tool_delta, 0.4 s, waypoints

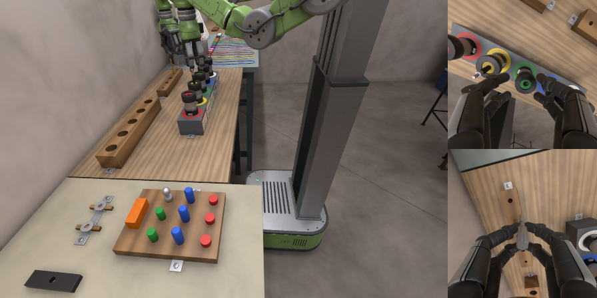R -274 304 1140, -1 100 0, 96 0 -29, 4, tips 19 -9 146, 18 10 146, -18 7 146, -18 -5 146. L -130 270 831, 0 100 0, -32 0 95, 43, tips 19 30 146, 18 -29 147, -18 -27 147, -18 29 146. Base. Camera 1304, -5 64 77, 100 7 0

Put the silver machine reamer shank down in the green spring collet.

R432576469500500493496t500509496i500488495m500488495r500512495 L544446469500500481516t499508500i500491500m500489500r500509500 B500500500
